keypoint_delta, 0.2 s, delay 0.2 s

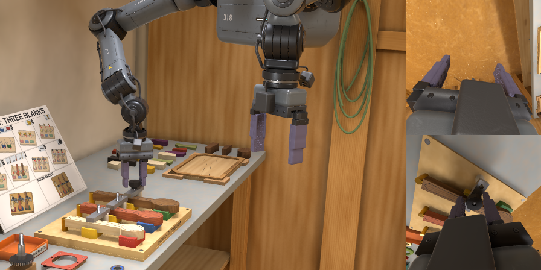R -179 499 1606, 0 100 0, 93 1 37, 40. L 148 262 1073, 0 100 0, -59 0 81, 94. Base. Camera 1456, 1 22 98, 100 -4 0

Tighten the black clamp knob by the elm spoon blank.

R500500501505500489495500509 L500500500 B500500500
